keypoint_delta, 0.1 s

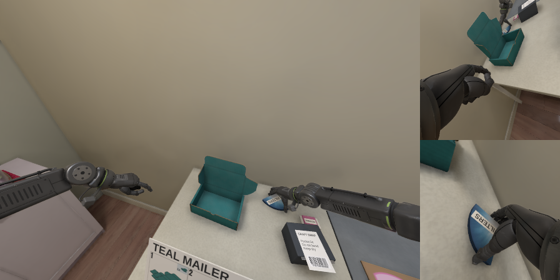R 334 638 405, 1 100 0, -39 1 92, 81, tips 12 -10 103, 18 91 103, 3 89 105, -10 89 102, -23 87 86. L -286 478 334, 6 100 4, -84 7 -53, 0, tips 27 -66 79, 24 -92 102, 5 -33 54, -8 -32 49, -18 -31 46. Base. Camera 1450, 0 56 83, 100 0 0

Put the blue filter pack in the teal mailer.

R500500500498500504502500496t500502501i500494502m500495500r500495500l500499501 L500500500t501500501i500500500m500500500r500500500l500500500 B500500500
